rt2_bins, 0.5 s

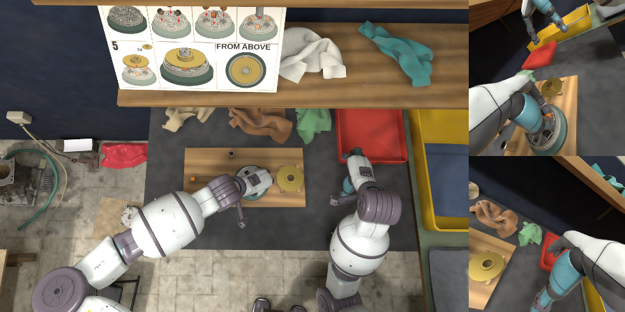R 639 11 169, 0 0 -100, 100 0 0, 119, tips 21 -14 152, 30 130 154, 6 130 155. L 566 277 75, 1 0 -100, -71 71 0, 0, tips 21 -44 153, 24 -73 155, 9 -56 79. Base. Camera 369 321 1209, 25 5 -97, 19 -98 0

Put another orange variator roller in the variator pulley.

0 128 128 128 128 128 128 0 128 128 128 128 128 128 128 128 128 128 128 127 128 128 128 255 128 128 128 128 128 128 128 128 128 128 128 128
